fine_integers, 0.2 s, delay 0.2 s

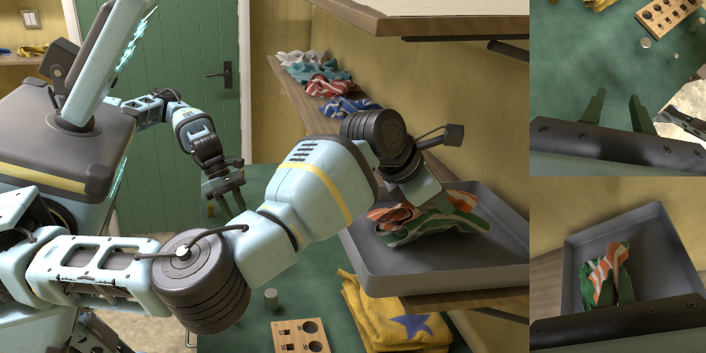R 728 -236 1227, 72 12 -69, 1 -99 -16, 4. L 399 186 952, 36 -46 -81, -79 -62 0, 38. Base. Camera 365 -802 1600, 10 88 -47, 99 -11 0
72770,-23569,122650,-27508,877,-11678,417,39883,18559,95176,24827,-12063,7998,3820,0,0,0

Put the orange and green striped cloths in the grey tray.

72783,-24693,121858,-27436,1018,-11571,0,39877,18574,95178,24828,-12064,7999,3820,1,8,0
